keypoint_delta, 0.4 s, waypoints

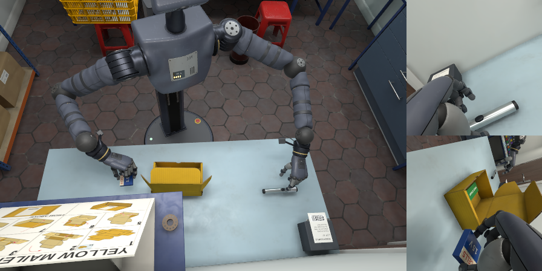R -262 966 293, 6 86 -50, 99 0 12, 32, tips 17 14 125, 15 76 125, 6 45 62, -10 43 56, -22 41 51. L 420 994 292, -24 94 -26, -8 24 97, 39, tips 15 -10 124, 15 -84 126, 6 -43 74, -10 -40 66, -21 -39 59. Base. Camera 1071, 5 89 46, 100 -6 0

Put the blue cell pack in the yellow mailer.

R552495530519499501488500500t501513499i501487498m500499501r500500500l501499501 L500500500500501504501499495t500501500i500500500m500500500r500500500l500500499 B500500500
